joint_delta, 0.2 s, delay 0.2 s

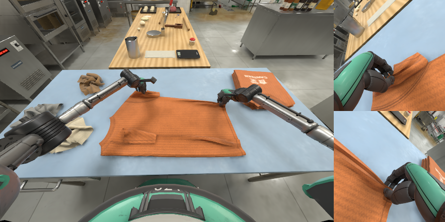R joints 37 58 -47 93 40 -48 37, 559 -325 830, 5 0 -100, 100 -1 5, 4, tips 16 41 123, 21 59 125, 4 59 125, -12 55 122, -28 56 109. L joints 56 30 -60 76 30 -59 44, 639 147 846, 4 0 -100, -100 2 -4, 0, tips 16 -44 122, 21 -58 125, 4 -58 124, -13 -54 122, -28 -56 109. Torso joints 290. Base. Head 0 48. Camera 112 0 1338, 61 0 -79, 0 -100 0

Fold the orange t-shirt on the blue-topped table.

R467542518562466518550496t501512496i499491497m501495498r500499499l500499500 L475566519645477451548500t501492497i500509497m500502499r500499500l500499500 B500500500
